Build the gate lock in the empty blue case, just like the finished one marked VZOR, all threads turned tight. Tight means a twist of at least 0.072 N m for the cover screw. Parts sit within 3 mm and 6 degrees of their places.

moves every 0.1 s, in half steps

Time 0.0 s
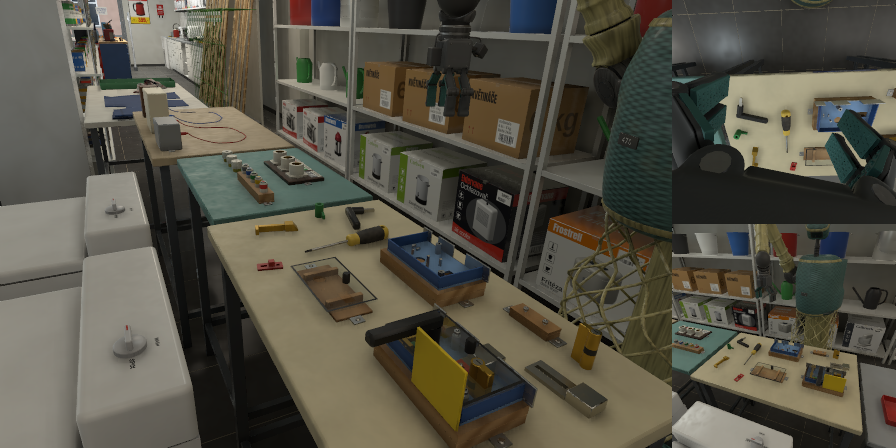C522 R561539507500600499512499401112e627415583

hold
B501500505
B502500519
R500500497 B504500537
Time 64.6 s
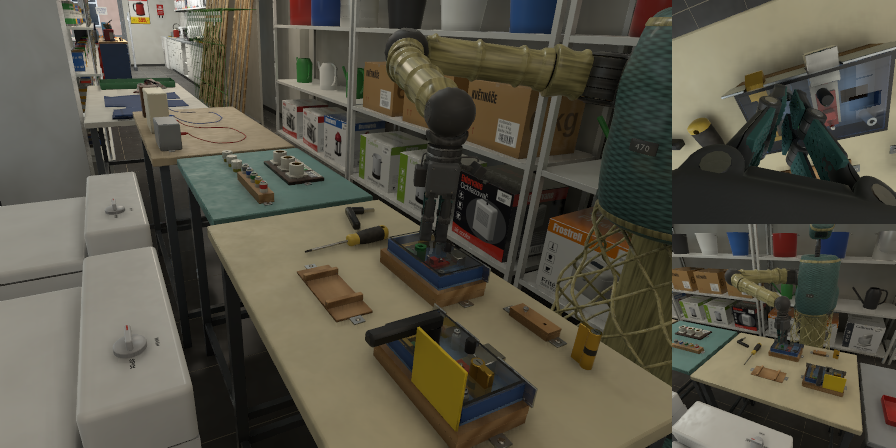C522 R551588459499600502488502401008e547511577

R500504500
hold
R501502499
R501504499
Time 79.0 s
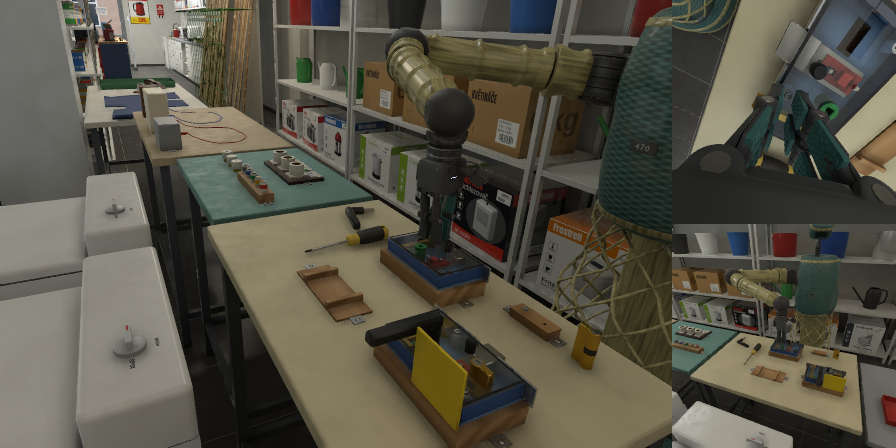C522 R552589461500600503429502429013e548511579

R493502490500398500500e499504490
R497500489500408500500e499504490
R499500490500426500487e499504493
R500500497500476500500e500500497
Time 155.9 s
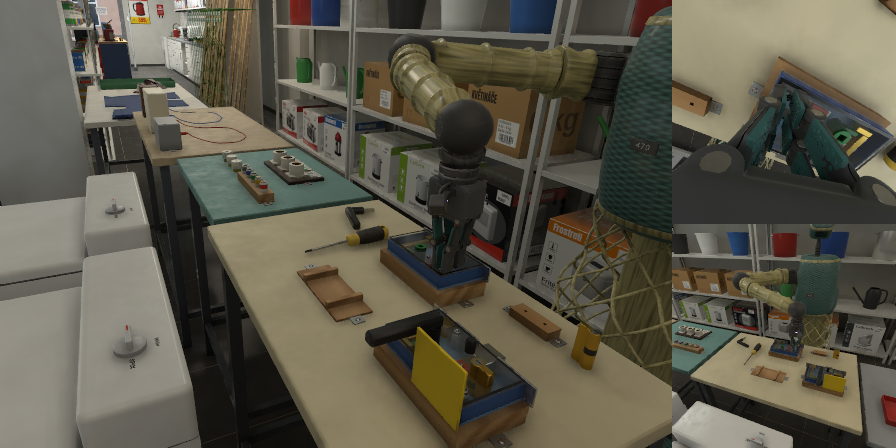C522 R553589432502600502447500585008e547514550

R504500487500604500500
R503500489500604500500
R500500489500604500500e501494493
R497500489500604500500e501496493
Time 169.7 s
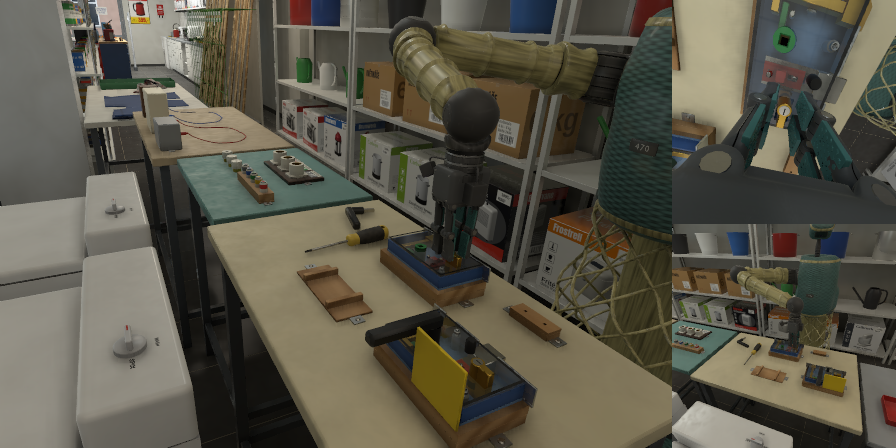C522 R555585439499600500591501541023e548504557

R480470537510440507500
R472480548513422510500e503484528
R466490551513416513540e501492538
R466498554511414514540e501496547
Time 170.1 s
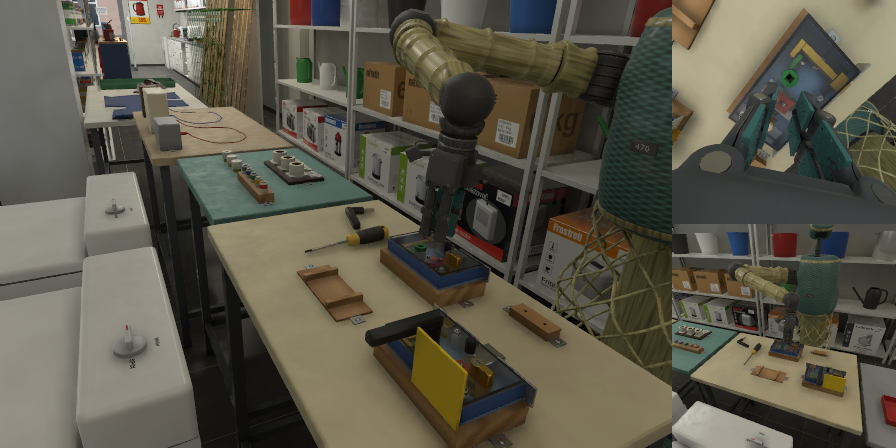C522 R549580448490599505558501582028e548501563

R467500552508414517540
R469498551506414517540
R467498549503414517540
R466498551500412517533
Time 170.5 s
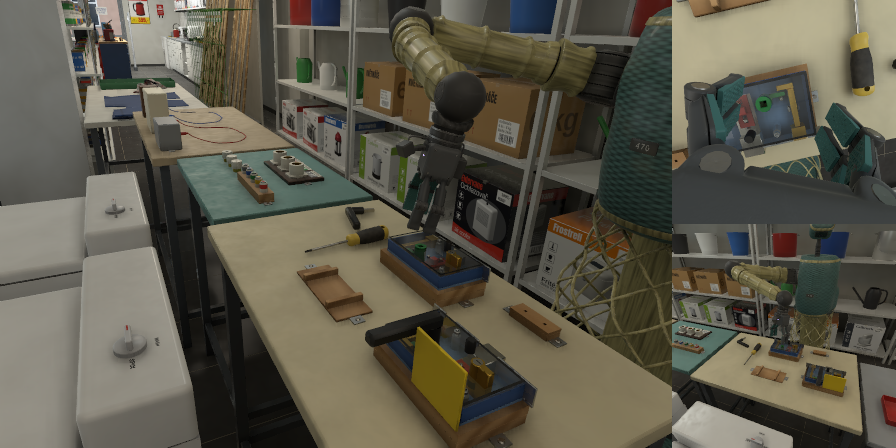C522 R542580459477597498497501600102e550499578

R469500551497412517500e517514605
R469500551494414517500e521524612
R469498551493416516500e527524612
R472498545490422513500e534492599
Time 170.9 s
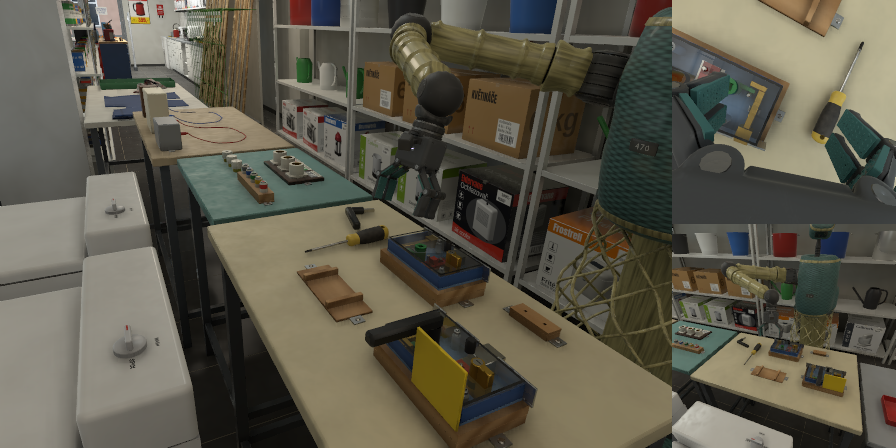C522 R535580470473594478437500578112e554503601

R476500541490428510500e537468582
R476496538489432508500e534484574
R477496534489438506500e527516567
R479500535490442504500e522536562
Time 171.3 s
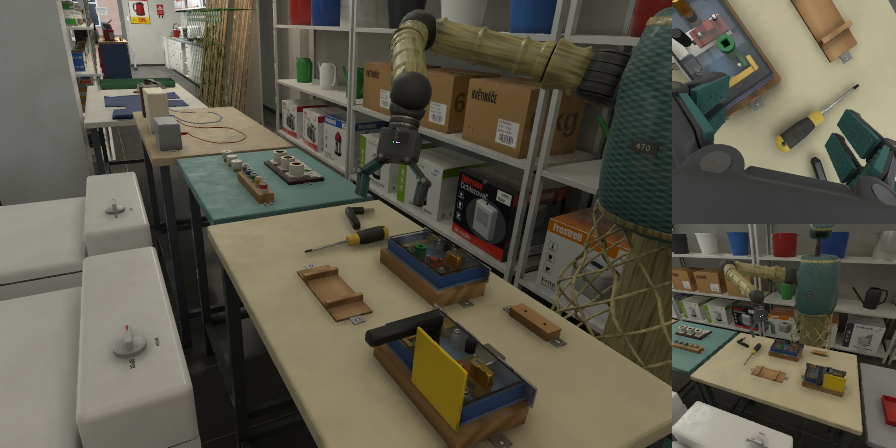C522 R530580478484590459407501537112e561500617

R479500535490444504500
R480500531489444503500
R482498530489444500500
R482500532489442500500
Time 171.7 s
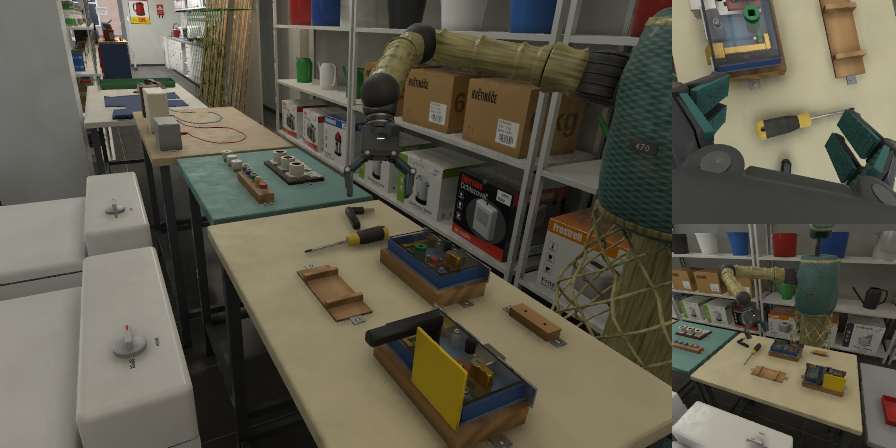C522 R525580486503586448400501496112e564509626

R480502537490440499500
R480504537489438497500
R480506537490434496500
R479510541489428494500
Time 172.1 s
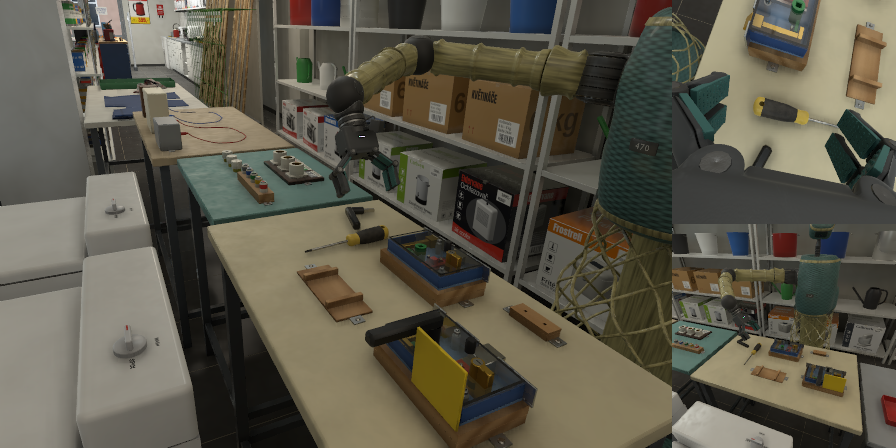C522 R521580494529581449413501451112e563517627

R476514547489420491500
R474522551492416489500
R473528552493414487500
R473536552496412484500
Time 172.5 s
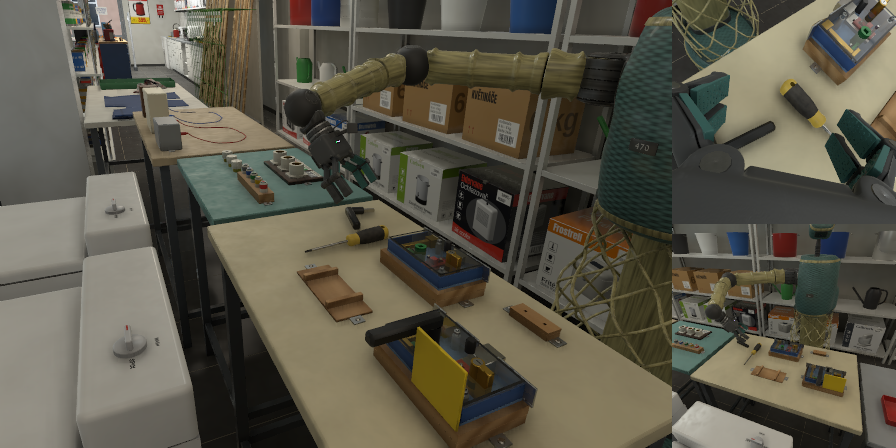C522 R515584505561573470456499410112e557524613

R474540551499416484500
R477542545501424487500
R483540537503440492500e475494415
R489532523504462496500e482476436
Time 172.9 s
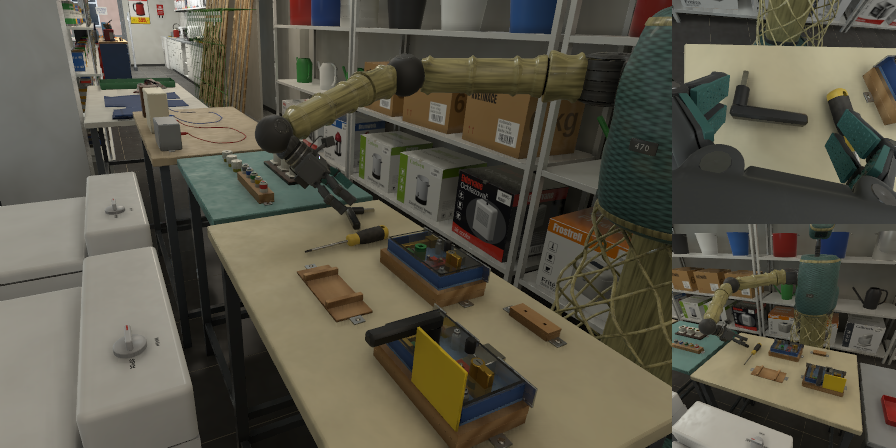C522 R510593515576565505508498400112e550527594

R494522511504480499500e490478462
hold
hold
R500500500
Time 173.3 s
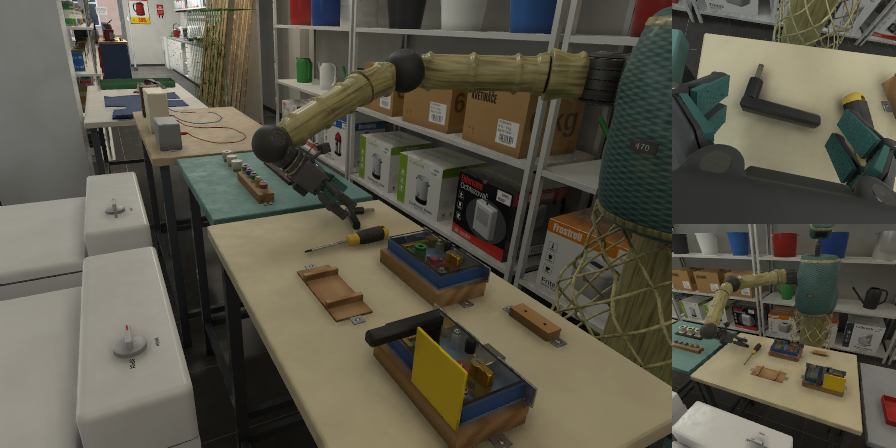C522 R509596517576564512517499401112e549525589

hold
R506500497501498501500
R514504497
R518510499
